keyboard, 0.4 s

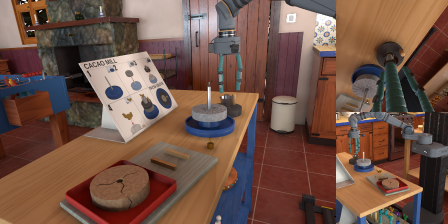R 229 222 938, 1 100 -1, 68 0 74, 72. Camera 334, -2 32 95, 100 7 0

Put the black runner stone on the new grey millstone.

> d1 f9 q1
